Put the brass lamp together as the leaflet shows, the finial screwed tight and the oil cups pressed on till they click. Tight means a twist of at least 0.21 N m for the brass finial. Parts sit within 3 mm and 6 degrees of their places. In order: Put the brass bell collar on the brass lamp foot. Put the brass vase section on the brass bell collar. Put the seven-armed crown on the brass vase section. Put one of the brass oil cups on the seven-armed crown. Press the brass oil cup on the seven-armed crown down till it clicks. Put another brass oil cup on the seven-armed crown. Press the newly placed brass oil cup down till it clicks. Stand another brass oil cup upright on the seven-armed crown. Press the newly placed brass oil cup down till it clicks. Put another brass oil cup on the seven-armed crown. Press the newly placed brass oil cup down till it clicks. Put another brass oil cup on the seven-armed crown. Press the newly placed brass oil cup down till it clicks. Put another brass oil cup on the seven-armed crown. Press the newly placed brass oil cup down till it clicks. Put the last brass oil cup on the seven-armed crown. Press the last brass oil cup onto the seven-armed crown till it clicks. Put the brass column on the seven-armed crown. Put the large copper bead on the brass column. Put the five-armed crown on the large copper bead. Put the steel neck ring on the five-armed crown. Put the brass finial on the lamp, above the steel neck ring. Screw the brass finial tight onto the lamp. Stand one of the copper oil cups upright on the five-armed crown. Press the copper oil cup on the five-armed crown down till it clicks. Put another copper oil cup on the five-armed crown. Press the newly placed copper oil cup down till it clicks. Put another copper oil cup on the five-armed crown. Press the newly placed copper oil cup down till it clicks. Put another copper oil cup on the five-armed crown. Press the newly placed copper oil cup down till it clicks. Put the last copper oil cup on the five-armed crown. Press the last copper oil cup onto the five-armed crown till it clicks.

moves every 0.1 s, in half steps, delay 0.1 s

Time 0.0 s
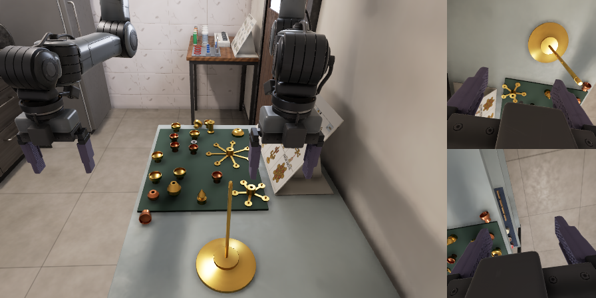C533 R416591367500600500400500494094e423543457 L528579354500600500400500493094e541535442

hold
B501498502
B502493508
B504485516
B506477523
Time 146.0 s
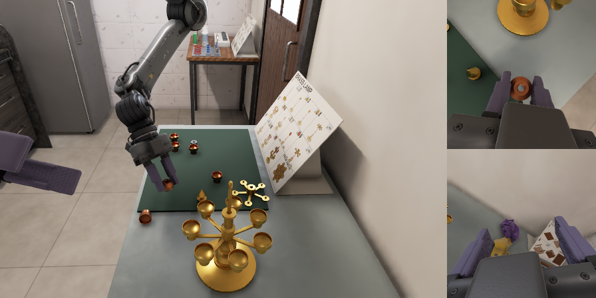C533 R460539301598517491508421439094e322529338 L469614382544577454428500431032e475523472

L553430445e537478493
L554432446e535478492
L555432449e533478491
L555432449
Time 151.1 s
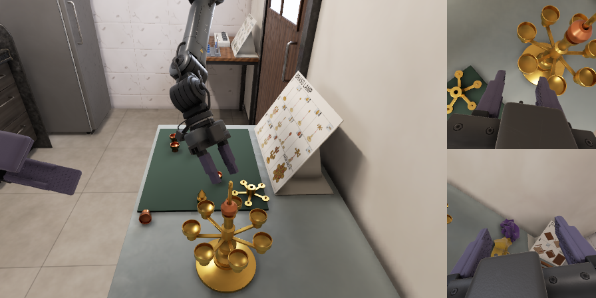C533 R460538301598517491508421439094e322529338 L504605385544577454428500431047e484509482

L523544595
L525548592
L530552585e496488513
L534558578e496498503
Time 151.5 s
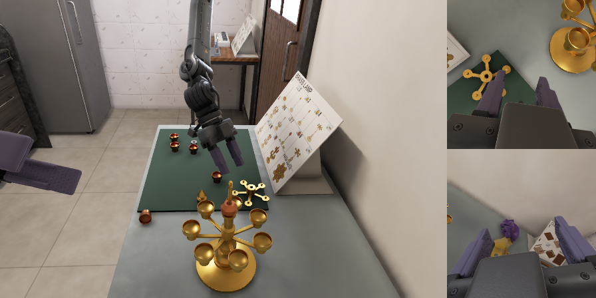C533 R460539301598517491508421439094e322529338 L509616405544577453428500431047e482505488

L535556566e495508496
L529550551
L522536528
L515522510
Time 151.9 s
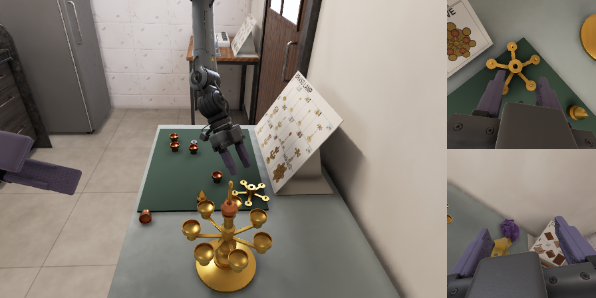C533 R460539301598517491508421439094e322528338 L516627416544577453427500431047e481508487

L506510501
L502504501
hold
hold
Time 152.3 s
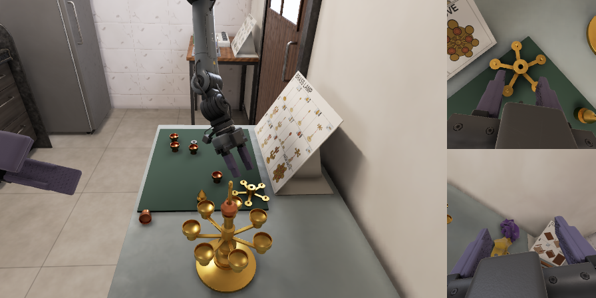C533 R460539301598517491508421439094e322528338 L517628417544577453428500431047e480509486

L512516488
L524534478
L528540469
L529540472
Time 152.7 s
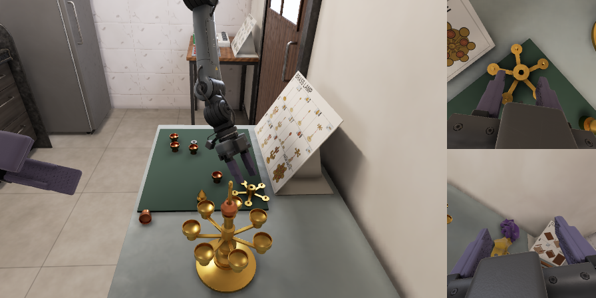C533 R460538301598517491508421439094e322528338 L521634413544577453428500431047e480514480

L523530480
L512518488
L504510495
hold
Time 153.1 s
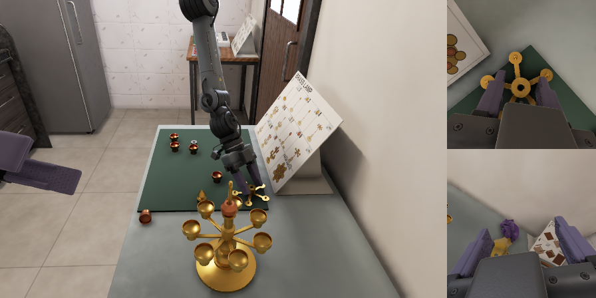C533 R460538301598517491508421439094e322528338 L525639409544577453428500431047e480519474

hold
L499500502500500500470
hold
hold
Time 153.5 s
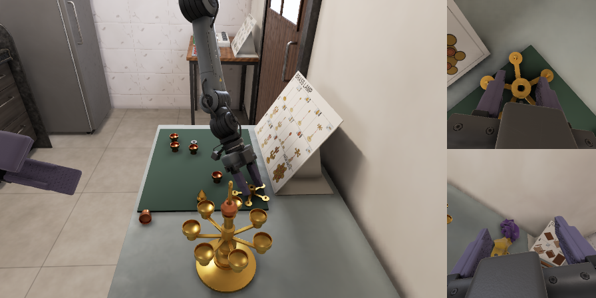C533 R460539301598517491508421439094e322528338 L525639409544577453428500431047e480519474

hold
hold
hold
L500500500
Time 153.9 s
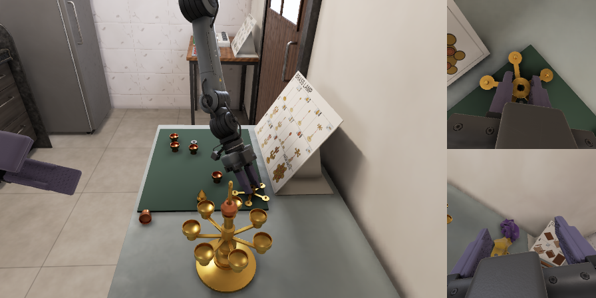C533 R460538301598517491508421439094e322528338 L525639409544577453427500431026e480519474

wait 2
L501472498
L498440495
L498414486e525444545
L493400472
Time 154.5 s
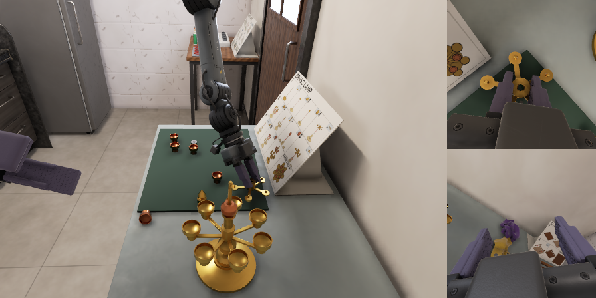C533 R460539301598517491508421439094e322528338 L524628408544577454428500431026e483511481

L489398459
L486402451
L481406447
L481408442
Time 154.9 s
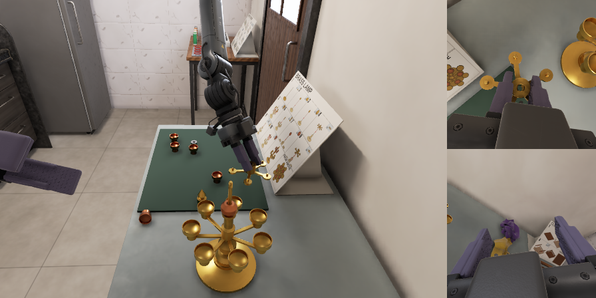C533 R460538301598517491508421439094e322529338 L520606398544577454428500431026e486501488

L481412438e516480499
L481416433e519486489
L479422428
L477428423
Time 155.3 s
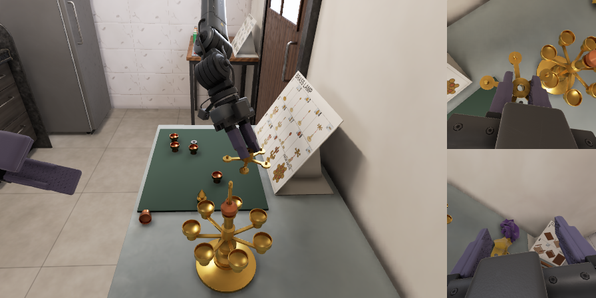C533 R460538301598517491508421439094e322528338 L516587383544577454428500431026e490498486

L476434415
L475440413
L475446408e522534435
L475454408e520538425
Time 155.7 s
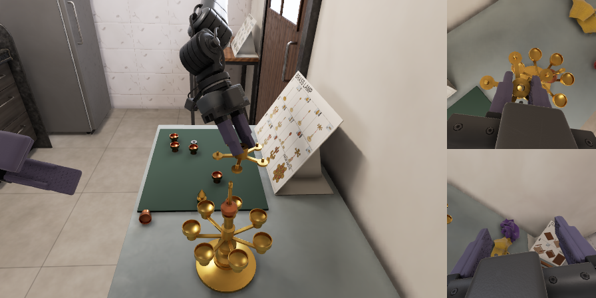C533 R460539301598517491508421439094e322528338 L510574364544577454428500431026e494504475

L477464418e512538428
L481478433e505532438
L489492457
L495504478
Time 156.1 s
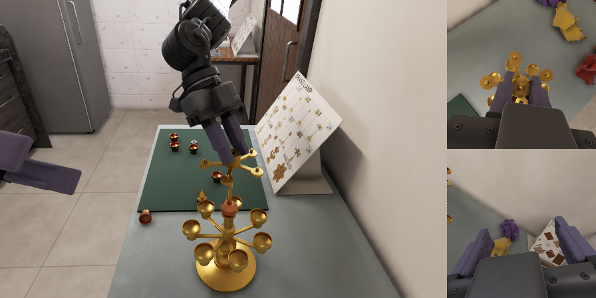C533 R460538301598517491508421439094e322528338 L506569349544577454428500431026e495511462

hold
hold
hold
hold
L500518500500506500500
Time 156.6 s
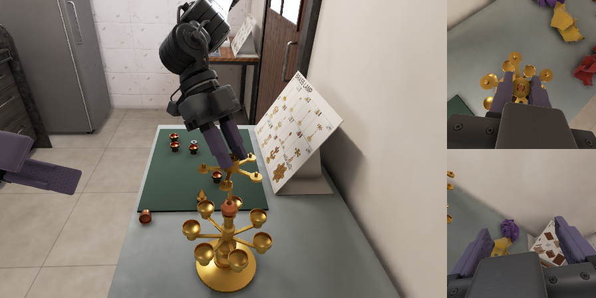C533 R460539301598517491508421439094e322529338 L506570349544577453428500431026e495511461

L500534500500512500500
L502534501500510500500
L501528503500506500500
L499520502
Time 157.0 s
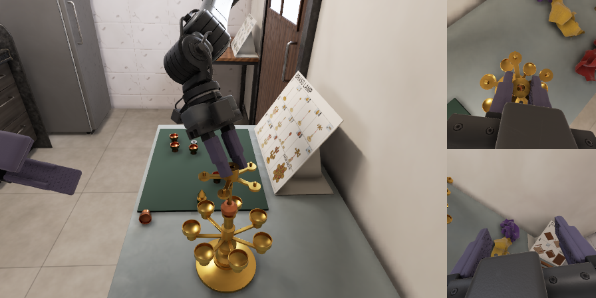C533 R460539301598517491508421439094e322529338 L506576348541577451423500436026e495511462

L497514501
hold
L500502500
hold
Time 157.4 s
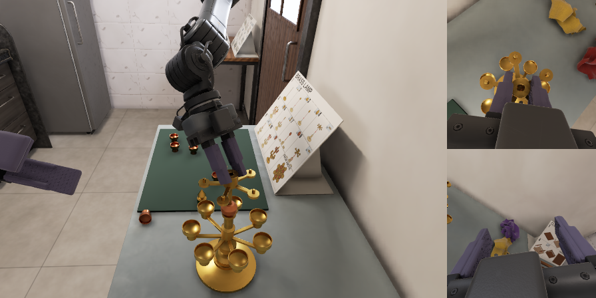C533 R460538301598517491508421439094e322529338 L506579349541577450423500436026e495511461

L500498500
L500502500
L500522500e501500494
L500542500e499506488
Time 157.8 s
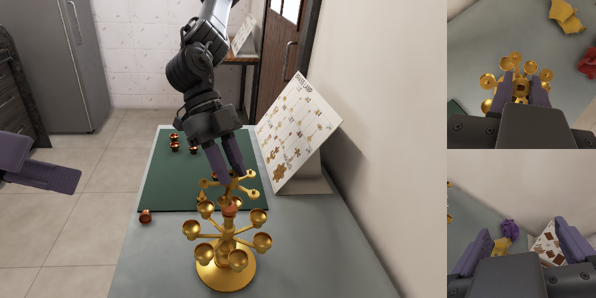C533 R460538301598517491508421439094e322528338 L506580349541577451423500436026e495511461

L500544500e496510489
L500538500
L500528500
L499518502500500500512
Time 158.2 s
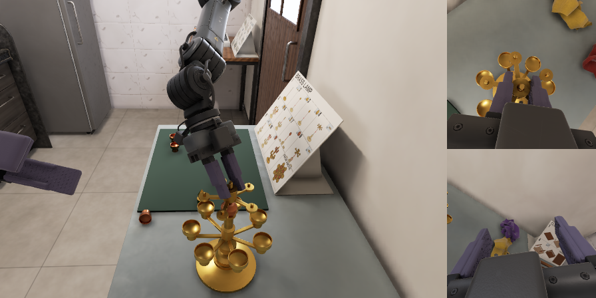C533 R460539301598517491508421439094e322528338 L506590348541577451423500436026e494513459

L499508502
L500502500
hold
hold
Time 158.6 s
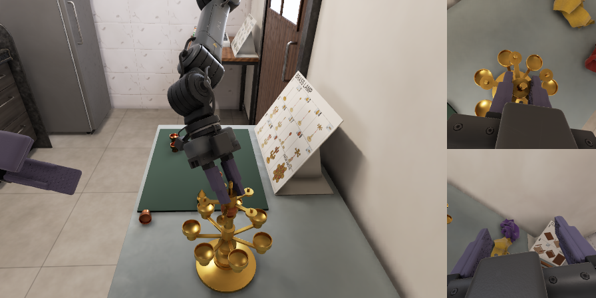C533 R460538301598517491508421439094e322528338 L506591349541577450423500436030e494514459

hold
hold
hold
L487490514
L476482531500500500504
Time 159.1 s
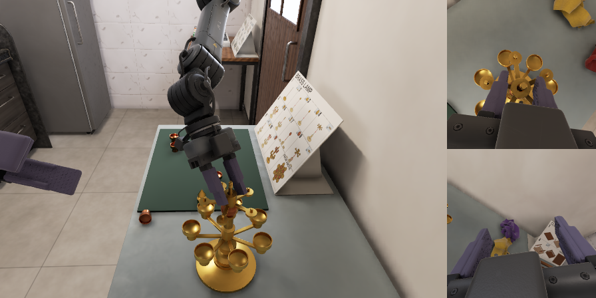C533 R460538301598517491508421439094e322528338 L505590350541577450423500436038e494513460

L478486541500502500500
L487492547501504498500
L493496570500506500500
L494498592500506500500e495450575
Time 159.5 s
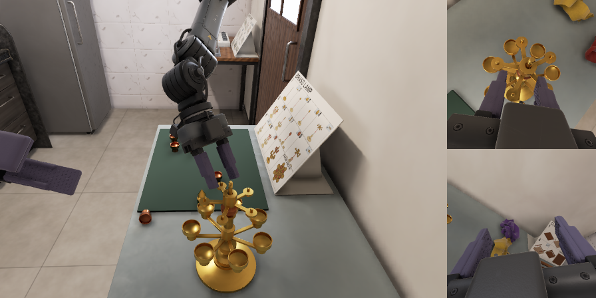C533 R460538301598517491508421439094e322528338 L501588361539577449421500439042e493508471

L493502603500508500500
L492508600500508500500
L485516601500508500500
L479522601500506500500
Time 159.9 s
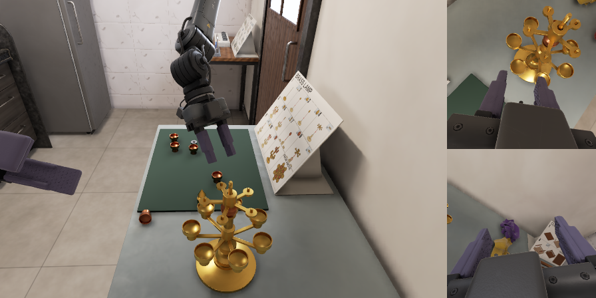C533 R460539301598517491508421439094e322528338 L499590384536577447418500443042e489497487

L478528598500506500500
L476530597500508500500
L476532597500506500500
L474534596500506500500
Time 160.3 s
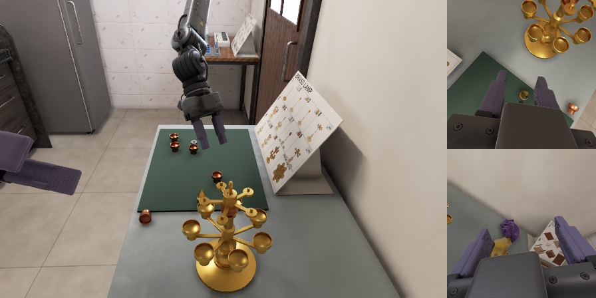C533 R460539301598517491508421439094e322528338 L494596406534577446415500447042e484489497

L471536593500506500500
L470536594500506500500
L470538594500506500500
L470538594500504500500
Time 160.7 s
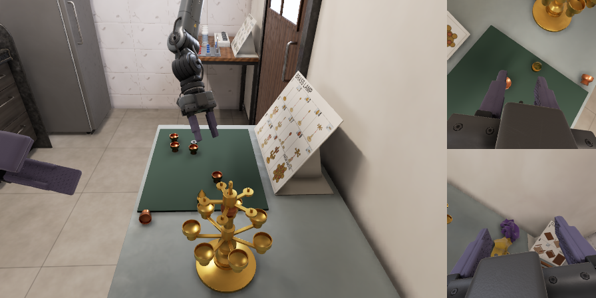C533 R460539301598517491508421439094e322528338 L487605430531577444412500452042e479486502

L469538592500504500500
L469540592500506500500e490512502
L469540592e492518498
L470538590500504500500
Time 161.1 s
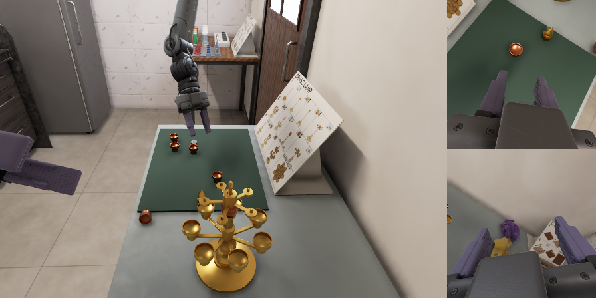C533 R460538301598517491508421439094e322528338 L480614451529577443411500455042e477488503

L469540592500504500500
L469540594500504500500
L469540592500504500500
L470540590
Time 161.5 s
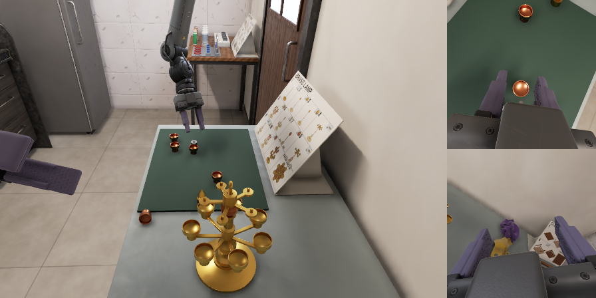C533 R460538301598517491508421439094e322529338 L474622469527577442409500458042e471496502

L473536580501502498500
L478530565
L489524541500502500500
L495516520
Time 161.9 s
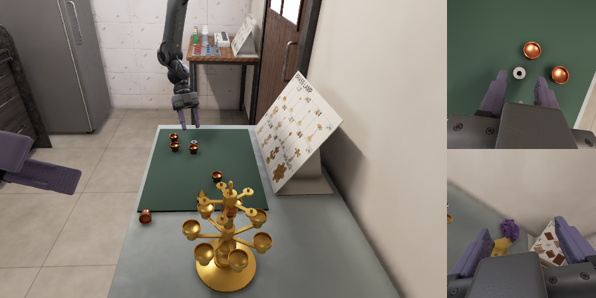C533 R460539301598517491508421439094e322529338 L469628483526576441408500460042e462505501

L499508506
hold
hold
L510518485
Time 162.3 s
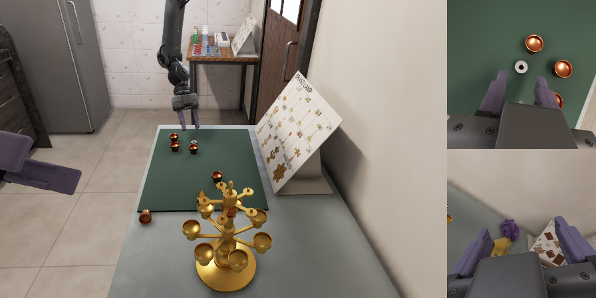C533 R460538301598517491508421439094e322529338 L469629484526576441408500460042e461506501

L515536469
L517544459
L517542464502500501500
L512532475
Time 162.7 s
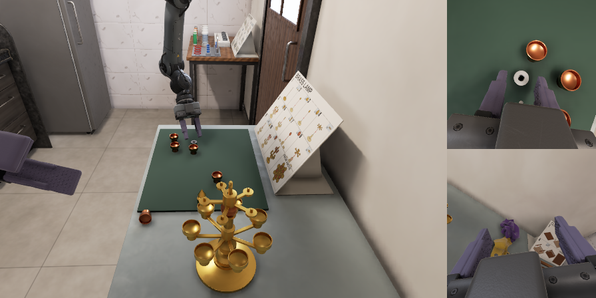C533 R460539301598517491508421439094e322529338 L473638477526577441408500460042e460513496

L508520484
hold
L503502499
hold
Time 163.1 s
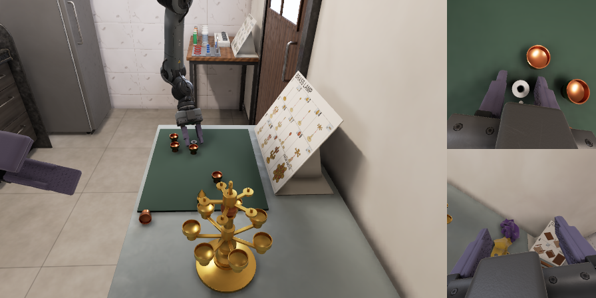C533 R460538301598517491508421439094e322529338 L474641475526577441408500460042e459515494

L500500500500500500471
hold
hold
hold
hold
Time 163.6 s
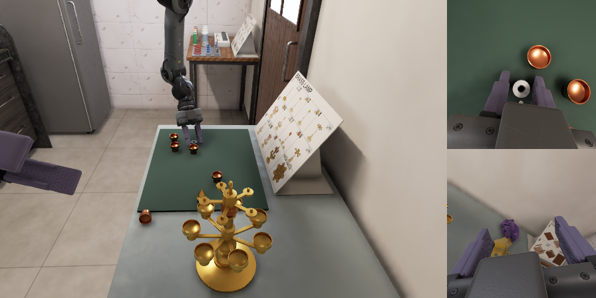C533 R460539301598517491508421439094e322529338 L474641474525577441408500460023e459515494

hold
hold
hold
L502476496
L503450488e549446523
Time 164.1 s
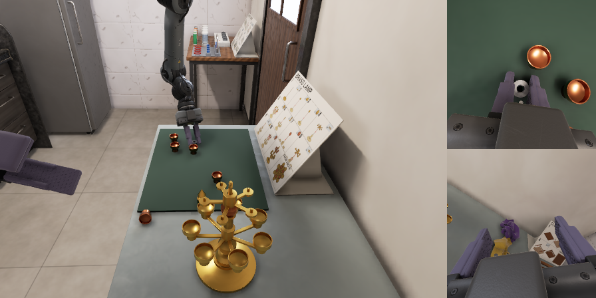C533 R459539301598517491508421439094e322529338 L474639474526577441408500460023e461513495

L514434467
L520428439
L524432418
L524440412
